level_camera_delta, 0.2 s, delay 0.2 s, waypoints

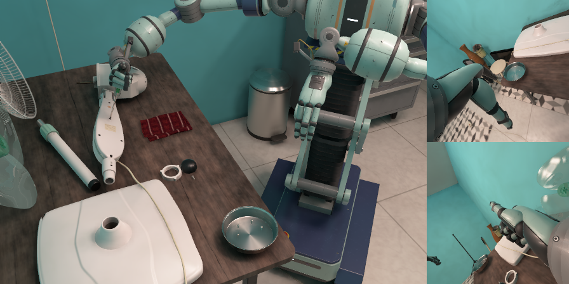R -235 744 1168, 76 14 -63, -58 -30 -76, 0, tips 68 94 80, 22 39 60, 5 38 58, -12 34 51. L 240 729 959, 0 100 0, 37 0 93, 96, tips 15 12 123, 21 -106 124, 4 -106 125, -13 -107 122. Camera 982, 0 64 77, 100 0 0

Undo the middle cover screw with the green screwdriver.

R511510517508472501500t495503500i500505497m500506495r499505496 L499501500
